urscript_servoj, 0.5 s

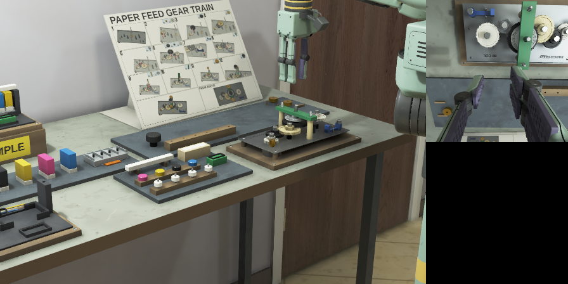R joints 67 108 -65 112 -63 104 -128, 619 -43 156, -1 1 -100, -1 100 1, 36. Torso joints 553. Base. Camera -505 1156 570, 72 -61 -34, -64 -77 1
servoj([1.1757, 1.8870, -1.1422, 1.9616, -1.0910, 1.8191, -2.2342])
rq_move(178)
set_torso([0.553])
set_base([0.000, 0.000, 0.0000])

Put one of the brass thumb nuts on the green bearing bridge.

servoj([1.1181, 1.8419, -1.2572, 1.6538, -1.2613, 1.8512, -2.5561])
